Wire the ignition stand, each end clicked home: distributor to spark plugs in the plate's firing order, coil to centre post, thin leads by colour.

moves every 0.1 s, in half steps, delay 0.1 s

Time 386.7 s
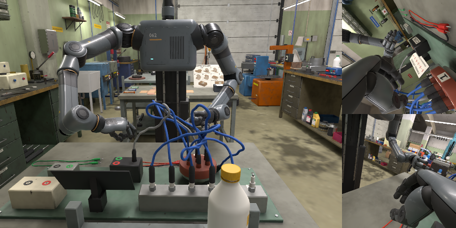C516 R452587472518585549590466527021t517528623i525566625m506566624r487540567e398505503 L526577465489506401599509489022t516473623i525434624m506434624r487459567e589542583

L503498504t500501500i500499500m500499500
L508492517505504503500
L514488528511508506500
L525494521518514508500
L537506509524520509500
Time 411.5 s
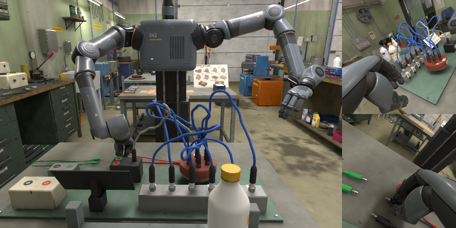C516 R444614476487599502509499600007t517537622i525561624m506560622r487541560e412505494 L608562462460591486551534579024t516473624i525433625m506433625r487459566e622466544

Rt500505498i500496499m500497500
Rt500505498r500501498
R500502498
R500500498t501505499
R498498498
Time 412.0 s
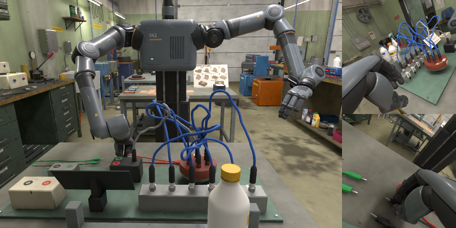C516 R444614476487599502509499600005t517538622i525560624m506559623r487542558e412505494 L608562462460591486551534579024t516473624i525433625m506433625r487459566e622466544

R498494500t501501500i500499500m500499500
R500488500t500502500i500498500r500499501
R502480500e499480494
R500462500
R500450500t500504499i500497499m500498500r500500501
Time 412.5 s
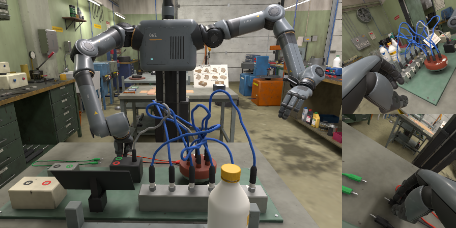C516 R444612476487599502509500600006t517537623i525560624m506559624r487542559e412503493 L608562462460591487551534579024t516473624i525433625m506433625r487459566e622466544

R500464500t501504499
Rm500497499
hold
R500500500
R500496500500500498500
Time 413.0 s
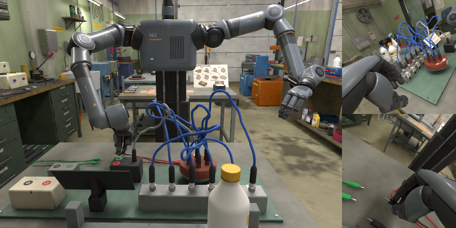C516 R444605476487599502509500600005t517537623i525559624m506558624r487542560e409497493 L608562462460591486551534579024t516473624i525433625m506433625r487459566e622466544

R502482502499502494500
R502470502500504488500
R500470500496508478500
R498478500493512469500
R500484502493514465500
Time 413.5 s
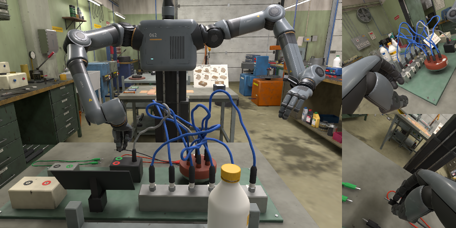C516 R445600476496600500512500599005t517537623i525559624m506558624r487542560e403494496 L608562462460591487551534579024t516473624i525433625m506433625r487459566e622466544

R500484502491514467500
R503484504489514468500
R505484503487514468500
R507484505485516468500
R509484504486516470500
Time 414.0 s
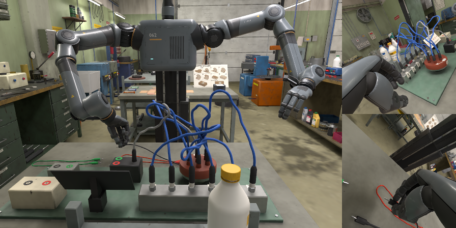C516 R447596477526596490526503597005t517537623i525559624m506558624r487542560e389493508 L608562462460591487551534579024t516473624i525433625m506433625r487459566e622466544

R511484506486516470500
R513484505484516471500
R516484507484518473500
R520484508482520473500
R522484508483520475500i500498500
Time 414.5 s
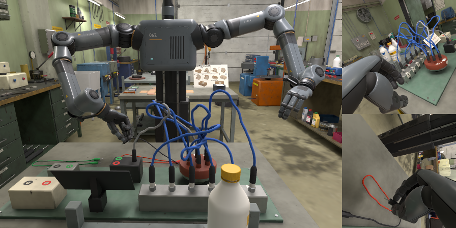C516 R452591478548583471542507590005t517537623i525559624m506558624r487542560e379494521 L608562462460591487551534579024t516473624i525433625m506433625r487459566e622467544

R520486508481520475500
R516486507481522475500
R509488504481524477500t500505499
R502490502481526479500m500497499r500500501
R494492499482526481500i500497499
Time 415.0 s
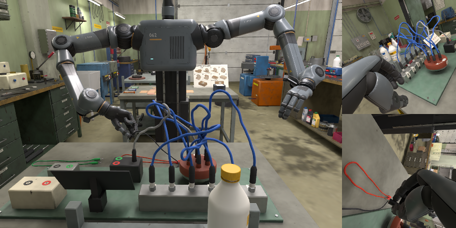C516 R457586478556564447562510578005t517537623i525559625m506558624r487542560e373497536 L608562462460591487551534579024t516473624i525433625m506433625r487459566e622466544

R483494495484528483500
R470496494485530485500
R457500491485530485500t501505498m500497499
R444504485485530485500
R426506479487532486500e500514549
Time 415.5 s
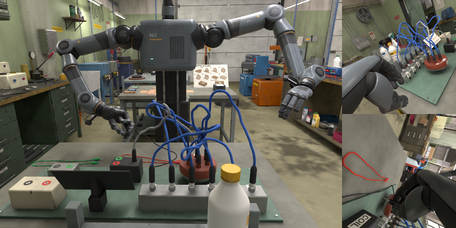C516 R451584476548546425582508557004t517537623i525559625m506558624r487542561e370501552 L608562462460591487551534579024t516473624i525433625m506433625r487459566e622466544

R413510473487532488500
R404512469490530490500
R402514469492528491500
R401516467492526491500
R401518467492524491500
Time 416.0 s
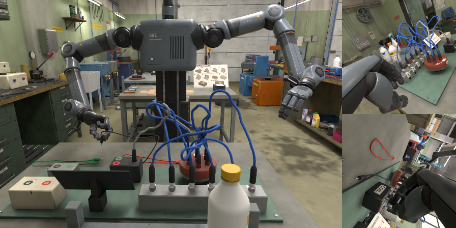C516 R427586468529534410595503532004t517537623i525559625m506558624r487542561e371505563 L608562462460591486551534579024t516473624i525433625m506433625r487459566e622466544

R403518465492526493500
R406518460492528493500
R413522453492530491500e516542488
R421524447494530491500e519546482
R447524452494524493500e521544481
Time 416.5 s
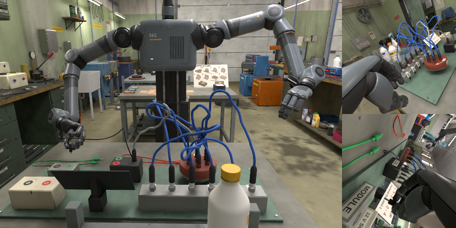C516 R401591457508526404600497508004t517537623i525559625m506558624r487542561e374514563 L608562462460591486551534579024t516473624i525433625m506433625r487459566e622466544

R473518461497518495500e517534482
R491510477
hold
hold
hold
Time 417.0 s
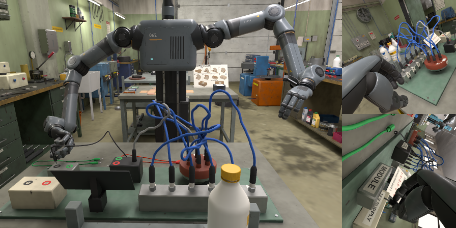C516 R393595448496523403600493495004t517537623i525559625m506558624r487542561e377521559 L608562462460591487551534579024t516473624i525433625m506433625r487459566e622466544

hold
Rr500500499
hold
hold
hold
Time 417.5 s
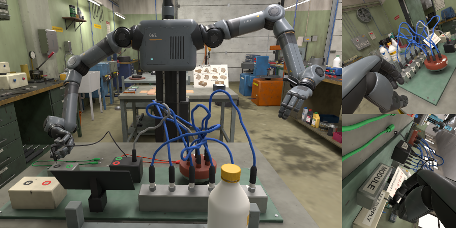C516 R393595449496523403600493495004t517537623i525559625m506558624r487542560e377521559 L608562462460591487551534579024t516473624i525433625m506433625r487459566e622466544

R500508502498500502500
R499514504496502503500
R498514502
R500512500
R500512500
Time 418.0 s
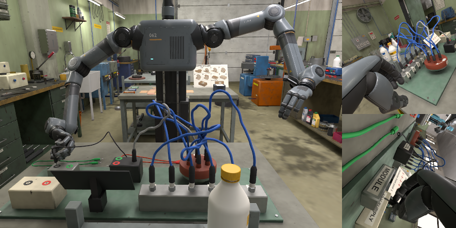C516 R393597449495522403600494494004t517537623i525559625m506558624r487542560e378523559 L608562462460591486551534579024t516473624i525433625m506433625r487459566e622466544

R500512502
hold
hold
Rt501505499
hold
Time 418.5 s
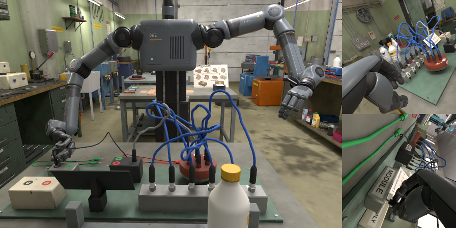C516 R393599449495522402600494494004t517537623i525559625m506558624r487542560e379524558 L608562462460591486551534579024t516473624i525433625m506433625r487459566e622466544

Rr500500501
R499502504r500499502
R500502508r500499503
R499506506502500502500
R499512504m500497499
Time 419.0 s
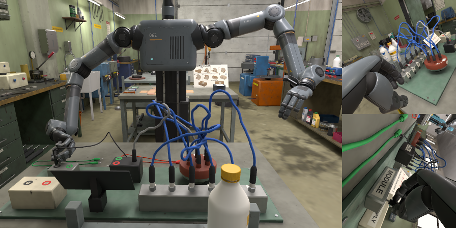C516 R393599450495522403600494494004t517537623i525559625m506558624r487541561e379524559 L608562462460591486551534579024t516473624i525433625m506433625r487459566e622466544

R498514502r500500501
R498514502
R498518502502500500500
R496520503
Rt502505499i500499500
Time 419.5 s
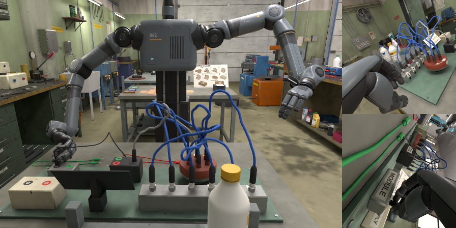C516 R393602451495522403600495494004t517538623i524558624m506558624r487541563e380525558 L608562462460591486551534579024t516473624i525433625m506433625r487459566e622466544

Rt502504499m500496498
hold
hold
hold
R500504498
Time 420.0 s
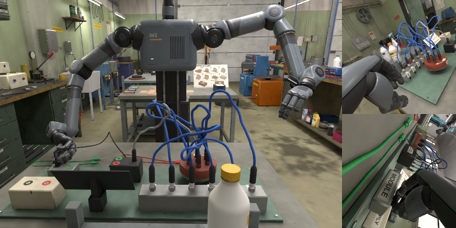C516 R393602451496522403600495494003t517539623i524558625m506558624r487541563e380526558 L608562462460591486551534579024t516473624i525433625m506433625r487459566e622466544

R500498498500500500500
R499498496
R501496496
Rt500503499
Rt500504499
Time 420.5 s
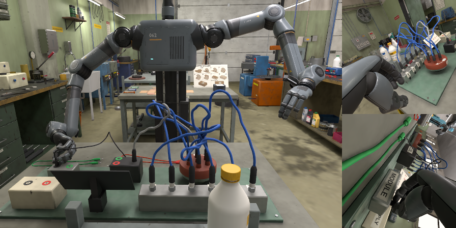C516 R393602450496522403600495494002t518539623i524558624m506558624r487541563e380525558 L608562462460591486551534579024t516473624i525433625m506433625r487459566e621466544

R500498498
hold
Rt500503499m500497499
R500502498t500501500m500499500
R498504500t500499500i500501500m500501500
R500502500t500498500i500502500m500501500
R502500500t500498500i500502500m500502500
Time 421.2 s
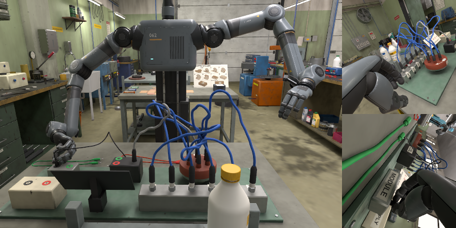C516 R393602450496522403600495494003t518538623i524558625m506558624r487541563e380526558 L608562462460591486551534579024t516473624i525433625m506433625r487459566e621466544

R502496510t500497500i500503500m500503500
R501490524t500493500i501506500m500506500
R503478544t499492500m500506500r500500502
R504466560t499493500i500505500r500500503
R506460568i500502500
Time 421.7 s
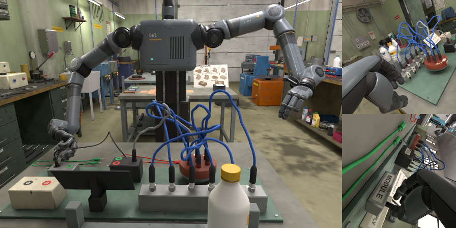C516 R393599455495522403600495494015t518532623i525564624m506564624r487541563e378522563 L608562461460591487551534579024t516473624i525433625m506433625r487459566e622466544

R505462562e481446547
R504476538
hold
Rr500500501
hold
